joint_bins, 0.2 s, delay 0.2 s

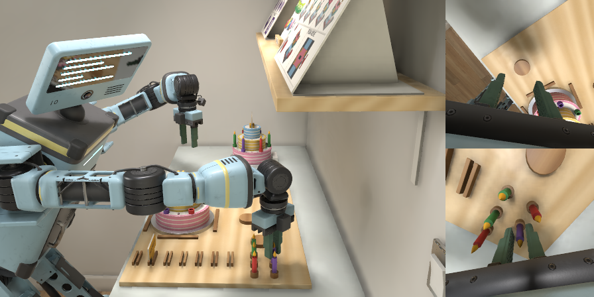R joints 122 15 -96 37 -84 89 -113, 695 -221 61, 0 0 -100, 71 71 0, 21. L joints 135 59 -82 118 108 -105 -73, 421 278 197, 1 0 -100, 71 -71 0, 50. Torso joints 384. Base. Camera 628 -1207 676, -5 95 -32, 100 5 -2

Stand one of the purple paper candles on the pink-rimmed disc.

128 129 128 129 128 128 129 49 128 128 128 128 128 128 128 116 128 128 128 128
